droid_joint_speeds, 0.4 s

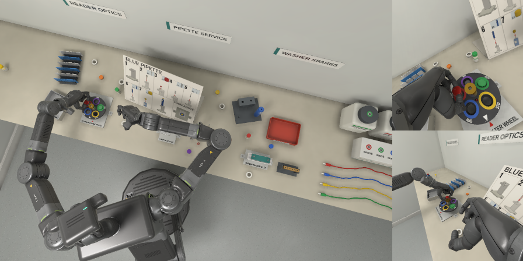R joints 80 59 -72 122 73 -46 73, 461 -88 201, -8 67 -74, 99 13 0, 28, tips 16 17 107, 16 77 108, 6 43 74, -10 40 66, -21 39 59. L joints 78 23 -70 54 91 -56 -10, 655 93 67, -14 -21 -97, -80 60 -2, 11, tips 18 -28 107, 18 -64 108, 6 -45 63, -10 -42 56, -22 -42 51. Torso joints 253. Base. Camera 100 -350 1357, 17 -6 -98, -31 -95 0

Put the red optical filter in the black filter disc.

[0.00, 0.00, 0.00, 0.00, 0.00, 0.00, 0.00, 0.71, 0.000, 0.000, 0.000, 0.000, 0.000, 0.000, 0.000, 0.000, 0.000, 0.000, 0.000, 0.000, 0.000, 0.000, 0.000, -0.02, -0.01, 0.01, -0.03, 0.00, 0.02, -0.04, 1.00, -0.004, 0.001, -0.002, 0.001, 0.001, 0.003, 0.000, 0.000, 0.000, 0.000, 0.000, 0.000, 0.000, 0.000, 0.000, 0.000, 0.000, 0.000, 0.000]
